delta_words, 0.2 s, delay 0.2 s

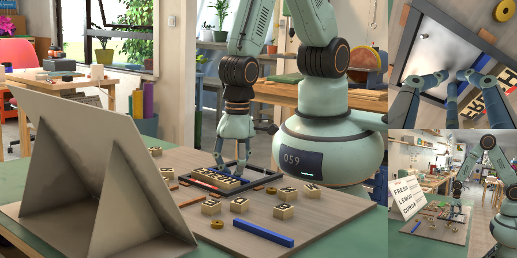R 108 379 1150, 0 100 0, -71 0 -70, 16, tips 0 -16 147, 14 8 146, -14 8 147. Base. Camera 412, 0 23 97, 100 -2 0

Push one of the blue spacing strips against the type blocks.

R left 15 near 14i500500500m500500500
